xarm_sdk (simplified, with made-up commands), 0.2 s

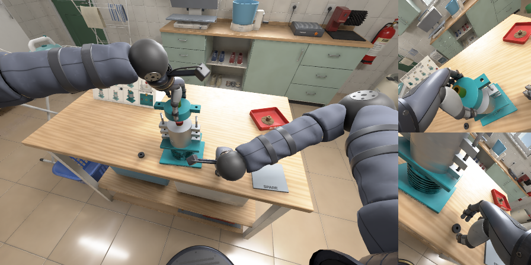R 424 -119 52, 0 0 -100, 97 -24 0, 38, tips 14 20 124, 24 72 125, 6 73 125, -10 40 66, -21 39 60. L 538 13 262, -1 0 -100, -97 24 1, 81, tips 16 -1 124, 21 -96 125, 4 -98 125, -12 -93 122, -28 -93 108. Base. Head -6 48. Camera 130 -9 586, 67 -7 -74, -11 -99 0
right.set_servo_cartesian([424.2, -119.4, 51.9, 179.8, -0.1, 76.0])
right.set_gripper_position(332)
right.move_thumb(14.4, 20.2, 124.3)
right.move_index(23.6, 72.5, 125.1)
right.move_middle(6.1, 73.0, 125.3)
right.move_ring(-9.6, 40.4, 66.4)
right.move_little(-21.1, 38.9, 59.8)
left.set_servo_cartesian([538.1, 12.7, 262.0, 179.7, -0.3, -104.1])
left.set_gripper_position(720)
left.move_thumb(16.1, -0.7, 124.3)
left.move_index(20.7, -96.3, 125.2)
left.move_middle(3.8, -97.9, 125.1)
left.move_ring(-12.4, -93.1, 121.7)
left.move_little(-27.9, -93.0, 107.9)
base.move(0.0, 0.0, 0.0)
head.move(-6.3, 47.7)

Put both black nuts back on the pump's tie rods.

right.set_servo_cartesian([423.9, -119.6, 52.2, 179.8, -0.1, 76.0])
right.set_gripper_position(334)
right.move_thumb(14.2, 19.9, 123.6)
right.move_index(23.3, 72.9, 125.8)
right.move_middle(6.1, 73.1, 125.2)
right.move_ring(-9.6, 40.4, 65.6)
right.move_little(-20.8, 38.8, 59.8)
left.set_servo_cartesian([537.3, 12.7, 257.8, 179.7, -0.3, -103.6])
left.set_gripper_position(591)
left.move_thumb(16.3, -35.8, 121.3)
left.move_index(20.2, -76.4, 126.2)
left.move_middle(4.3, -87.3, 125.1)
left.move_ring(-11.5, -88.9, 121.9)
left.move_little(-27.9, -93.0, 108.2)
